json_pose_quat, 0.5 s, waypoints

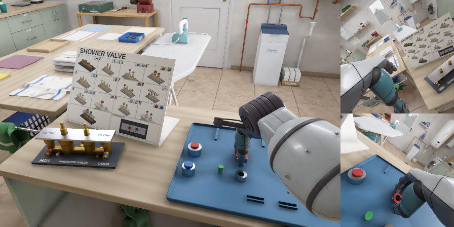R 814 -420 25, 1 0 -100, 100 -5 1, 34, tips 21 30 153, 34 83 155, 9 86 154. L 673 349 314, 0 0 -100, -100 0 0, 119, tips 21 14 152, 30 -130 154, 6 -130 154. Camera 165 -341 547, 84 19 -51, 22 -98 -1
{"right": {"position": [0.814, -0.420, 0.025], "rotation": [0.002, 0.723, 0.691, 0.002], "gripper": 0.034, "thumb": [0.021, 0.030, 0.153], "index": [0.034, 0.083, 0.155], "middle": [0.009, 0.086, 0.154]}, "left": {"position": [0.673, 0.349, 0.314], "rotation": [0.000, 0.707, -0.707, 0.000], "gripper": 0.119, "thumb": [0.021, 0.014, 0.152], "index": [0.030, -0.130, 0.154], "middle": [0.006, -0.130, 0.154]}}

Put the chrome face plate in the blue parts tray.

{"right": {"position": [0.810, -0.386, 0.081], "gripper": 0.066, "thumb": [0.021, 0.015, 0.153], "index": [0.033, 0.101, 0.154], "middle": [0.009, 0.103, 0.154]}}
